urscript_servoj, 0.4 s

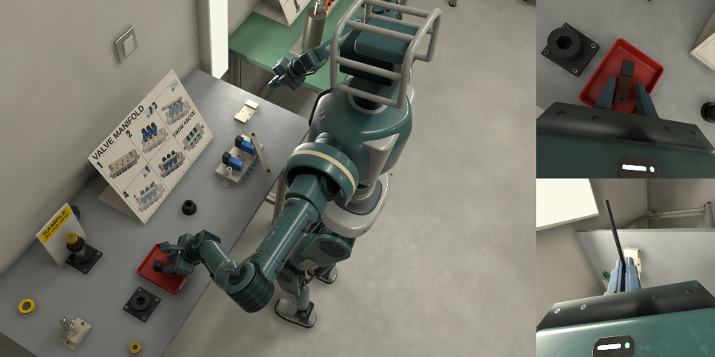R joints 64 77 -95 131 -150 54 -19, 411 -287 121, 57 4 -82, -82 -5 -58, 5. L joints -39 91 -8 117 -164 41 93, 368 465 54, 53 22 -82, 36 -93 -1, 35. Torso joints 480. Base. Camera -80 877 1419, 20 -51 -84, -88 -46 7
servoj([1.1092, 1.3455, -1.6528, 2.2858, -2.6224, 0.9509, -0.3299]) # right
rq_move(245) # right
servoj([-0.6741, 1.5870, -0.1312, 2.0457, -2.8546, 0.7117, 1.6277]) # left
rq_move(175) # left
set_torso([0.480])
set_base([0.000, 0.000, 0.0000])

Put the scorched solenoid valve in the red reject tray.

servoj([1.1263, 1.3427, -1.6797, 2.2819, -2.6332, 0.9443, -0.3191]) # right
rq_move(255) # right
servoj([-0.2024, 1.6492, -0.6176, 2.0943, -2.8625, 0.7037, 1.6844]) # left
set_torso([0.482])
set_base([0.000, 0.000, 0.0001])
